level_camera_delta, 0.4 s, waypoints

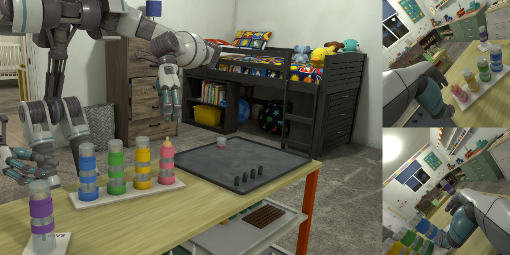R -408 407 942, 97 25 7, 7 0 -100, 73, tips 21 11 153, 30 105 155, 6 104 154. L -75 273 1145, 0 100 0, -34 0 94, 58, tips 21 -18 153, 30 -97 155, 6 -97 154. Base. Camera 509, 1 27 96, 100 -4 0

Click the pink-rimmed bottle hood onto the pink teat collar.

R500500500500500500501t500500500i500501500m500500500 L577549615500483500501t500500500i500500500m500500500 B500500500
